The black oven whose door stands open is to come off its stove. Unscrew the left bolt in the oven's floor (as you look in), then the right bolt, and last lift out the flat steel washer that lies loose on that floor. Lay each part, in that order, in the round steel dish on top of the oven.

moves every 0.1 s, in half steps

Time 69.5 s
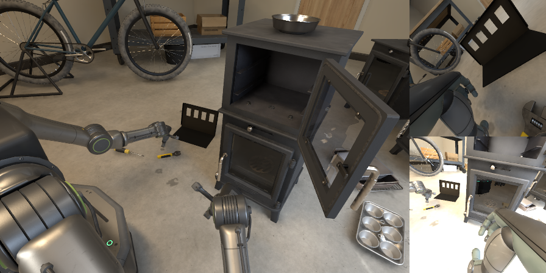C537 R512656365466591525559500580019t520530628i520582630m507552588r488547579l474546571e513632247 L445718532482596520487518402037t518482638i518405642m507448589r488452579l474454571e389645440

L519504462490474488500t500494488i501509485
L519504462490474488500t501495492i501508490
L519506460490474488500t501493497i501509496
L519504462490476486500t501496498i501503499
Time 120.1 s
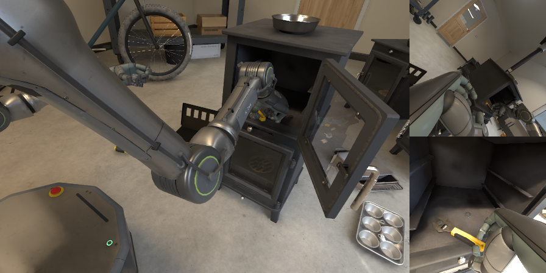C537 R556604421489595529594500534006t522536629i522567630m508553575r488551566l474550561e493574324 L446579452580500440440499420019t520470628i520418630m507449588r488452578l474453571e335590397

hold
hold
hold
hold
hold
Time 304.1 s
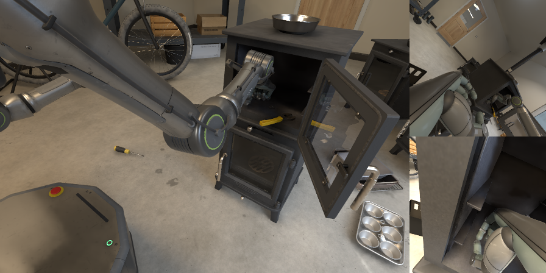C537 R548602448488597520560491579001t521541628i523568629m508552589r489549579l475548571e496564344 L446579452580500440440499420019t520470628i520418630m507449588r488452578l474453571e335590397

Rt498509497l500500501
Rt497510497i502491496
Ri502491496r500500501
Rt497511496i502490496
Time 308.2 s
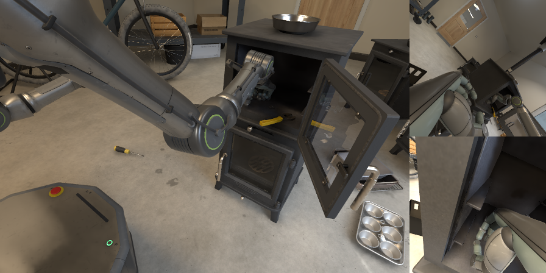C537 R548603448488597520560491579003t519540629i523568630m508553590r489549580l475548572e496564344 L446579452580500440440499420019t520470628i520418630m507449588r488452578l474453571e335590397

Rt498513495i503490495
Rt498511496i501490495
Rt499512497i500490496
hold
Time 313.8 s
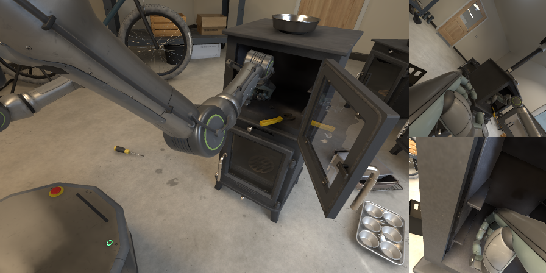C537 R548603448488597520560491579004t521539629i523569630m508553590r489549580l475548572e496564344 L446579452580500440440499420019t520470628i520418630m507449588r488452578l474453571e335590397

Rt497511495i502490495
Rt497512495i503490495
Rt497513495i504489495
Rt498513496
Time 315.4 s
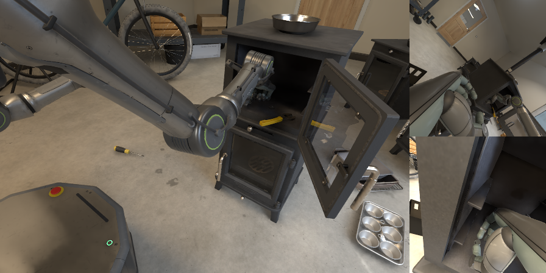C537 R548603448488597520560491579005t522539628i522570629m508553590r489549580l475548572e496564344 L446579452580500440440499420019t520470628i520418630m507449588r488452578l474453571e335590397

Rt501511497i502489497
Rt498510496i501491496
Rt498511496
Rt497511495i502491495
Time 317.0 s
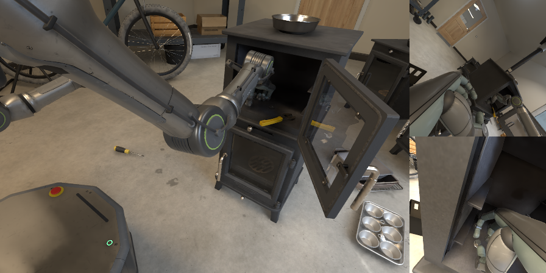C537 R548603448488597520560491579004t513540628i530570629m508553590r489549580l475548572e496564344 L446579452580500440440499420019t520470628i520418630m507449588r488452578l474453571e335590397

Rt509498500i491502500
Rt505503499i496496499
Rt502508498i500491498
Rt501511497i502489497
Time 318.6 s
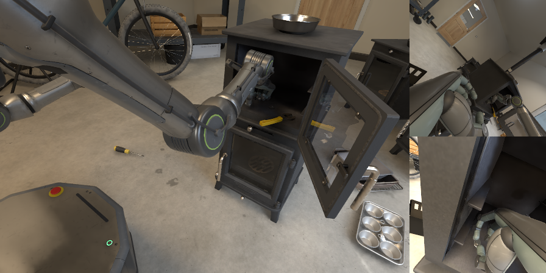C537 R548603448488597520560491579000t510543629i531564629m508553590r489549580l475548572e496564344 L446579452580500440440499420019t520470628i520418630m507449588r488452578l474453571e335590397

Rt500497499i500505500
Rt507495500i495505500
Rt511495500i490505500
Rt511496500i490503500
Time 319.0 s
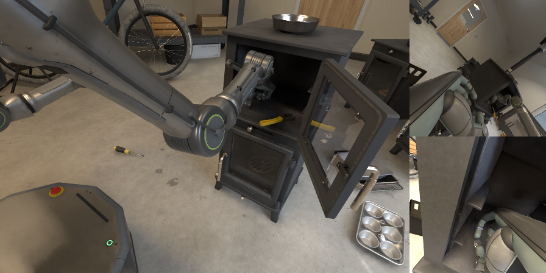C537 R548603448488597520560491579005t515539628i527571630m508553590r489549580l475548572e496564344 L446579452580500440440499420019t520470628i520418630m507449588r488452578l474453571e335590397

Rt507500499i495499499
Rt503506498i499493498
Rt501511497i501489497
Rt499511497i501490497
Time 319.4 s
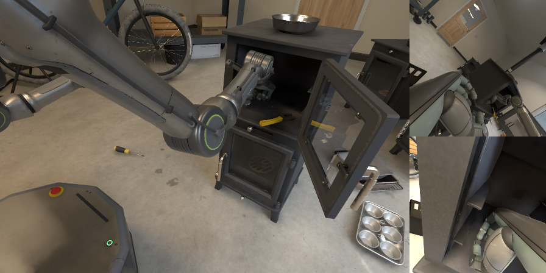C537 R548603448488597520560491579004t521539628i522569629m508553590r489549580l475548572e496564344 L446579452580500440440499420019t520470628i520418630m507449588r488452578l474453571e335590397

hold
Rt498511496i502491496
Ri503490495
Rt498512495
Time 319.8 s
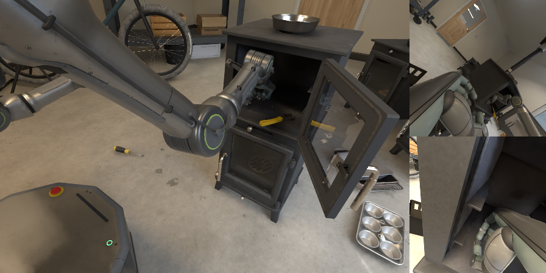C537 R548602448488597520560491579003t519539629i523568630m508553590r489549580l475548572e496564344 L446579452580500440440499420019t520470628i520418630m507449588r488452578l474453571e335590397

Rt498513495i503490495
Rt498513495
Rt499514496i502490496
Rt500513496i500490495
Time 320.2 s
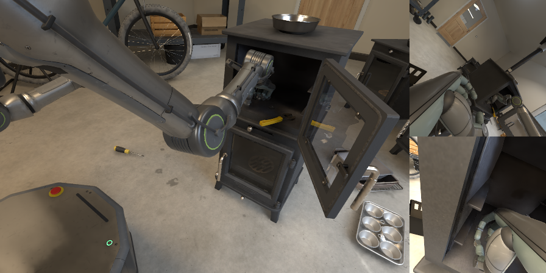C537 R548602448488597520560491579001t514541629i528566630m508553590r489549580l475548572e496564344 L446579452580500440440499420019t520470628i520418630m507449588r488452578l474453571e335590397

Rt497505499i503497499
Rt495502499i502501500
Rt495501499i502503500
R500500500t498498499i502504500
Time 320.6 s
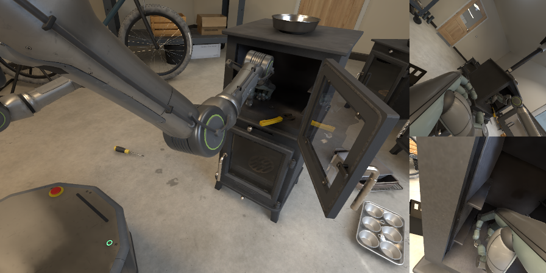C537 R548603448488597520560491579000t509543628i532565629m508553590r489549580l475548572e496564344 L446579452580500440440499420019t520470628i520418630m507449588r488452578l474453571e335590397

Rt504495500i497505500
Rt510495500i492506500
Rt512496500i489505500
Rt509499499i493501499
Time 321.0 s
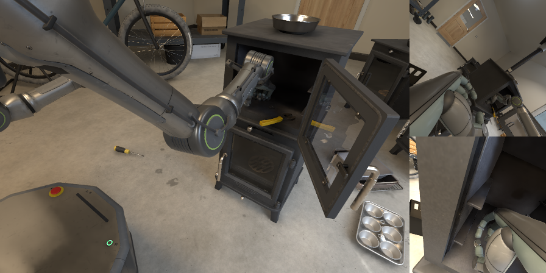C537 R548603448488597520560491579007t517538628i525572629m508553590r489549580l475548572e496564344 L446579452580500440440499420019t520470628i520418630m507449588r488452578l474453571e335590397

Rt504504499i497495499
Rt502509497i501490497
Rt501511497i502489497
Rt499510497
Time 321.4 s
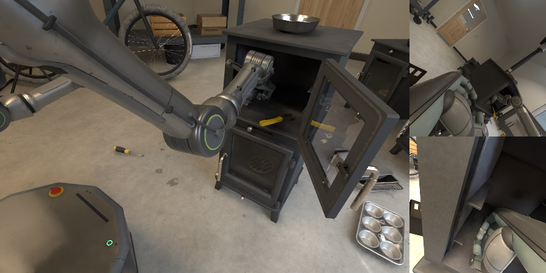C537 R548603448488597520560491579004t522539628i522569629m508553590r489549580l475548572e496564344 L446579452580500440440499420019t520470628i520418630m507449588r488452578l474453571e335590397

Rt498511496
Ri502491496
Rt498512495i502490495
Rt498512495
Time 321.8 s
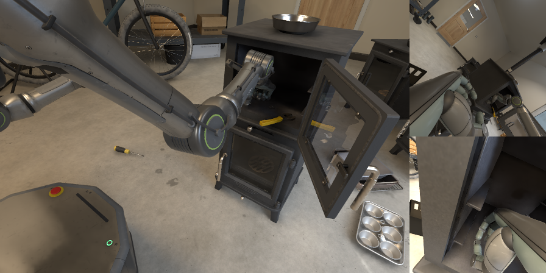C537 R548602448488597520560491579003t519540629i524568630m508553590r489549580l475548572e496564344 L446579452580500440440499420019t520470628i520418630m507449588r488452578l474453571e335590397

Rt498513495i502490495
Rt499513496
Rt500514496i501490496
Rt501513496i499490495
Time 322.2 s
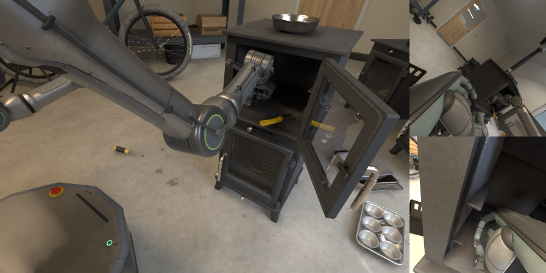C537 R548602448488597520560491579000t514542629i529566630m508553590r489549580l475548572e496564344 L446579452580500440440499420019t520470628i520418630m507449588r488452578l474453571e335590397

Rt496503499i503499499
Rt494501498i503502499
Rt495500499
Rt501496500i499505501
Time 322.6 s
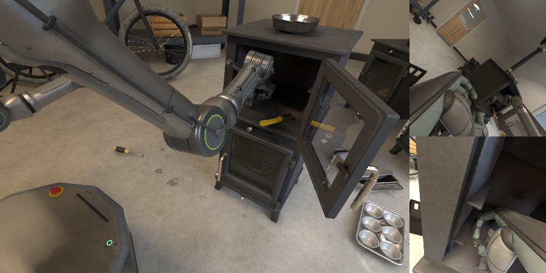C537 R548603448488597520560491579000t508543628i533566629m508553590r489549580l475548572e496564344 L446579452580500440440499420019t520470628i520418630m507449588r488452578l474453571e335590397

Rt508495500i494506500
Rt512495500i490505500
Rt510498500i491502500
Rt506502499i495498499
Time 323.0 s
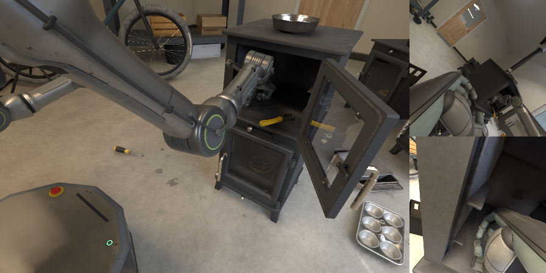C537 R548603448488597520560491579007t519538628i523572629m508553590r489549580l475548572e496564344 L446579452580500440440499420019t520470628i520418630m507449588r488452578l474453571e335590397

Rt503507498i500492498
Rt501511497i501489497
Rt499510497i501490497
hold
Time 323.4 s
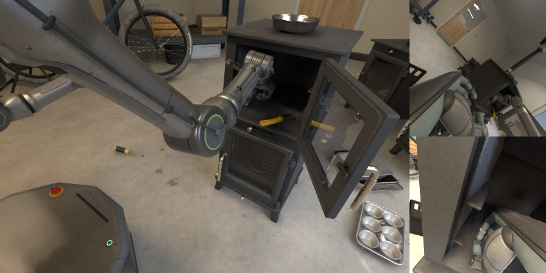C537 R548603448488597520560491579004t521539629i522569630m508553590r489549580l475548572e496564344 L446579452580500440440499420019t520470628i520418630m507449588r488452578l474453571e335590397

Rt498511496i502491496
Ri503490495
Rt497512495
Rt497513495i503490495
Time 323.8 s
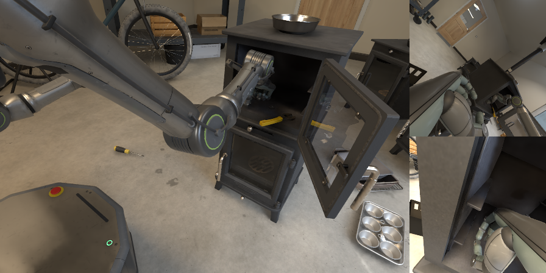C537 R548602448488597520560491579003t518540629i524568630m508553590r489549580l475548572e496564344 L446579452580500440440499420019t520470628i520418630m507449588r488452578l474453571e335590397

Ri502489495
Rt499514495i502489495
hold
Rt497504499i502498499
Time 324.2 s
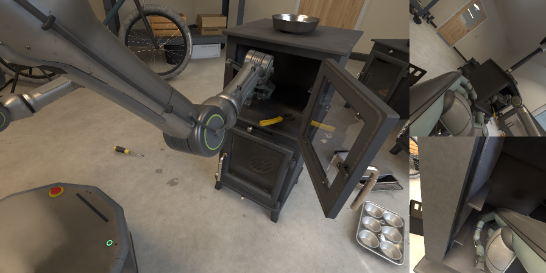C537 R547602448488597520560492579000t513542629i530563629m508553590r489549580l475548572e496564344 L446579452580500440440499420019t520470628i520418630m507449588r488452578l474453571e335590397

Rt496501499i503503500
Rt495500499i503505500
Rt499498499i502505500
Rt505495500i496505500
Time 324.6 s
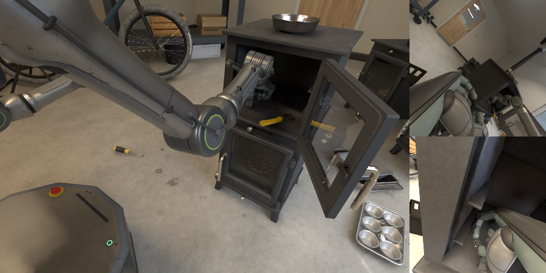C537 R548603448488597520560491579000t508542628i533567629m508553590r489549580l475548572e496564344 L446579452580500440440499420019t520470628i520418630m507449588r488452578l474453571e335590397

Rt511495500i491505500
Rt511496500i489504500
Rt507500500i493500500
Rt504505499i498494499
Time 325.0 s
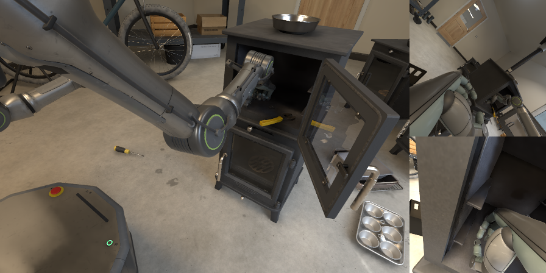C537 R548603448488597520560491579007t521537628i522572629m508553590r489549580l475548572e496564344 L446579452580500440440499420019t520470628i520418630m507449588r488452578l474453571e335590397

Rt502510498i501490498
Rt501511497i502490497
Rt499510496i502491496
hold
Rt498511495i502491495
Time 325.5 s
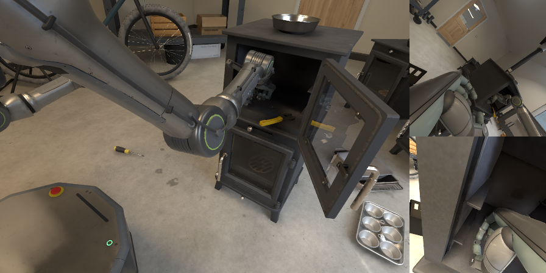C537 R548603448488597520560491579003t521540629i523568630m508553590r489549580l475548572e496564344 L446579452580500440440499420019t520470628i520418630m507449588r488452578l474453571e335590397

Rt497511495i502490495
Rt497512496i503490496
Rt497513496
Ri501490496
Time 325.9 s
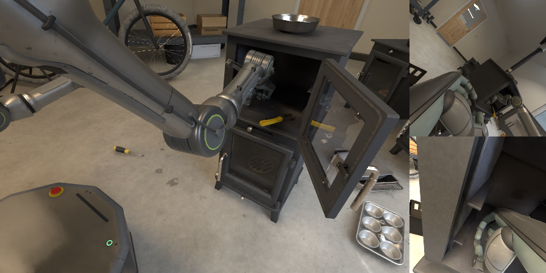C537 R548602448488597520560491579001t516541629i527566630m508553590r489549580l475548572e496564344 L446579452580500440440499420019t520470628i520418630m507449588r488452578l474453571e335590397

Rt500513496i500490495
hold
Rt500509497i499495497
Rt497504498i501501499
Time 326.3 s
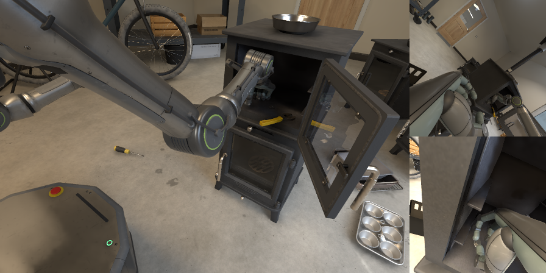C537 R548602448488597520560491579000t513542629i531563629m508553590r489549580l475548572e496564344 L446579452580500440440499420019t520470628i520418630m507449588r488452578l474453571e335590397

Rt495501498i503505500
Rt496499498i502505500
Rt502496500i498506501
Rt508495500i492505500
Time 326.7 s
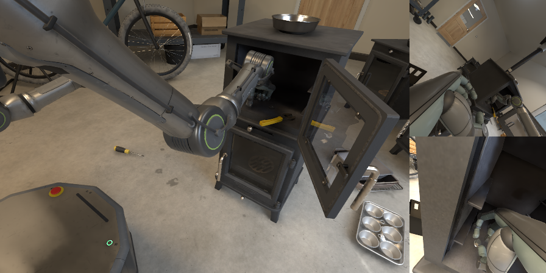C537 R548603448488597520560491579002t509541628i532568629m508553590r489549580l475548572e496564344 L446579452580500440440499420019t520470628i520418630m507449588r488452578l474453571e335590397

Rt511496500i490504500
Rt499500500i501500500
Rt501500501i500501501m500499499r500500499
Rt503500500i496502500m500499498r499499498l500499499
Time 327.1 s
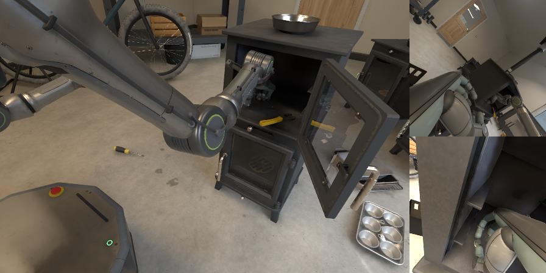C537 R548603448488597520560491579006t515539628i528571630m508553590r489549580l475548572e496564344 L446579452580500440440499420019t520470628i520418630m507449588r488452578l474453571e335590397

Rt506499500
Ri496502500
R498496499500502500500
hold
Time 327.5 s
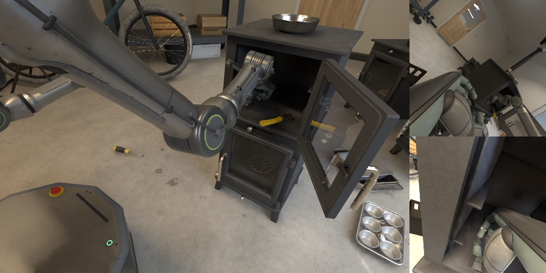C537 R548603448488597520561491579007t520538628i521574630m508552588r488548579l474547571e496564344 L446579452580500440440499420019t520470628i520418630m507449588r488452578l474453571e335590397

R498494499
hold
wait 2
R500498500t500502500i500498500
Rt500506500i500495500
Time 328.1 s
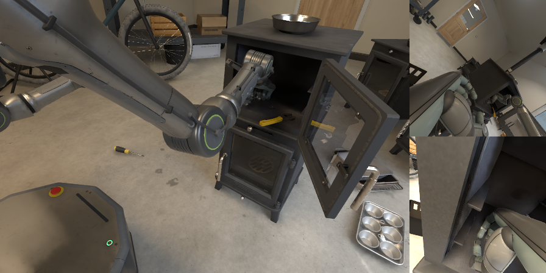C537 R548602448488597520561491579007t520538628i521574630m508552588r488548579l474547571e496564344 L446579452580500440440499420019t520470628i520418630m507449588r488452578l474453571e335590397

Rt500505500
Rt500500499i500495500
R500498500i501495500
Rt500501498i500499499
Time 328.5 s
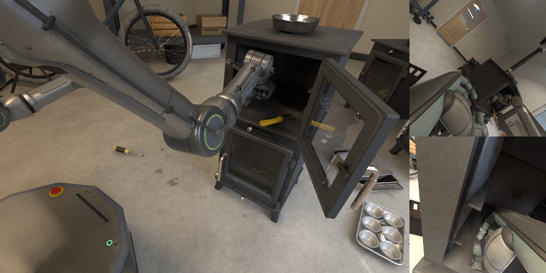C537 R548602448488597520561491579004t520538628i522569630m508552588r488548579l474547571e496564344 L446579452580500440440499420019t520470628i520418630m507449588r488452578l474453571e335590397

Rt501505498i501498498m500500498r500500498l501500498
Rt501508497i501496497m500500496r500500496l501500497
Rt501508497i501495497
Rt501508497i501494497m500500496r500500496l501500497
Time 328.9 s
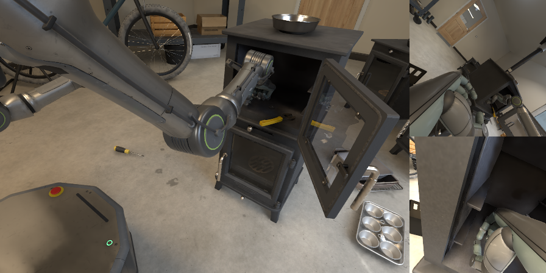C537 R548602448488597520561491579003t520539628i522568629m508552585r488548575l475547568e496564344 L446579452580500440440499420019t520470628i520418630m507449588r488452578l474453571e335590397

Rm500500496r500500497l501501497
Rm500500496r500500497
Rm500500496r500501497l500500497
Rm500500496r500501497l500500497
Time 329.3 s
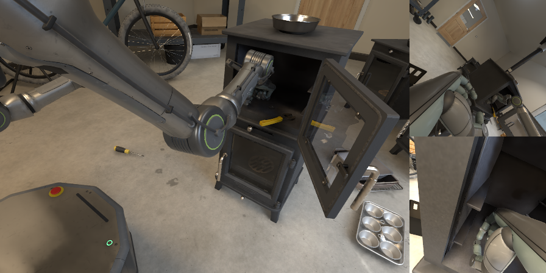C537 R548602448488597520561491579003t520539628i522568629m508552580r488548572l475548565e496564344 L446579452580500440440499420019t520470628i520418630m507449588r488452578l474453571e335590397

hold
Rm500501497r500501497l500501497
hold
hold
